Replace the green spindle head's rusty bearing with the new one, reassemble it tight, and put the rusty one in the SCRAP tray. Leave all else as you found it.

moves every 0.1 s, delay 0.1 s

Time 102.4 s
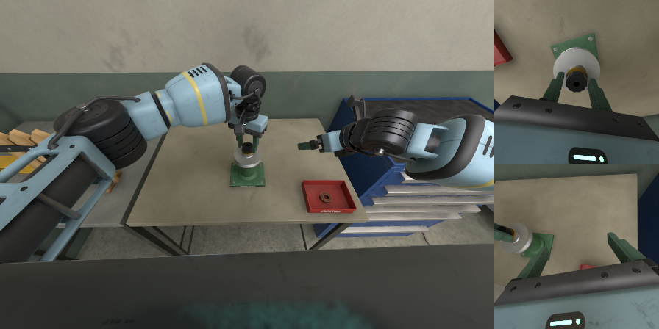C550 R556589348478572566595500532110e634556270 L502600352500600500412500547046e440546306 E498550

L500500500500499500504
L500500500500481500500
L500500499500458500504
L500500499500446500500
L500500500500442499504
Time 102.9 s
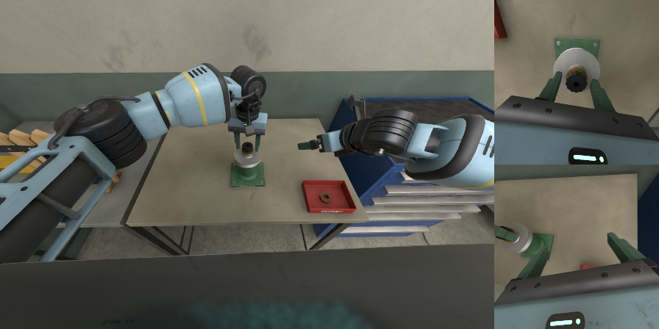C550 R556589348478572566595500532110e634556270 L502600352499600500400499497054e440546306 E498550

L500500501500441499500
L500500500499442500500
L500500500499442500500
L500500500500442500500
L500501500500442500500
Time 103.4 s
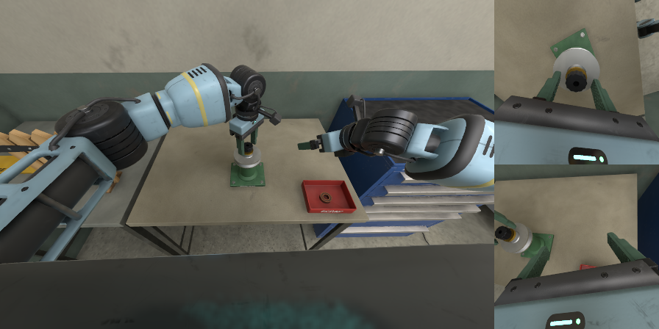C550 R556589348478572566595500532110e634556270 L502600352500600500457500410058e440547306 E498550

L500501500500442500500
L500500500500441500500
L500500500500441500500
L500500500500442499500
L500500500500442499500
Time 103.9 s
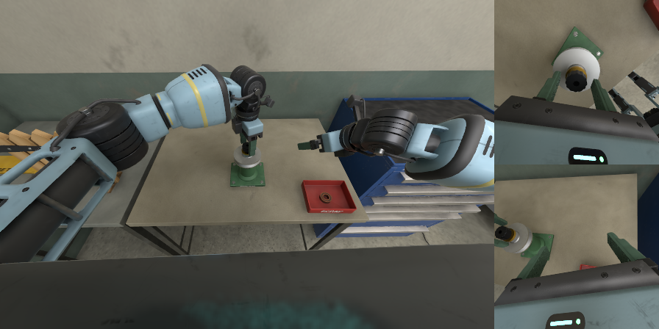C550 R556589348478572566595500532110e634556270 L502600352500600500560500420058e440547306 E498550

L500500500499442500500
L500500500499442500500
L500500500500442500500
L500500500500442500500
L500500500500442500500
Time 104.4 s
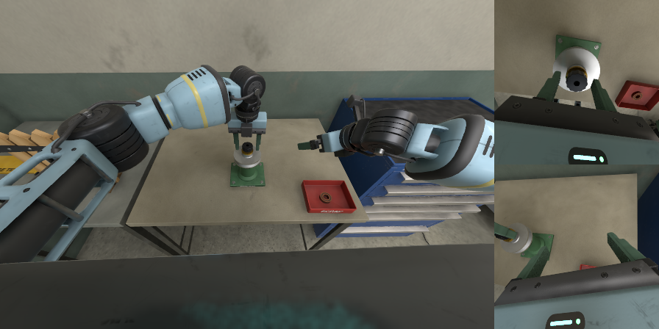C550 R556589348478572566595500532110e634556270 L502600352500600500599500517058e440548306 E498550

L500500500500442500500
L500500500499441500500e501506500
L500500500499442500500
L500501500500442500500
L500499500500443500466
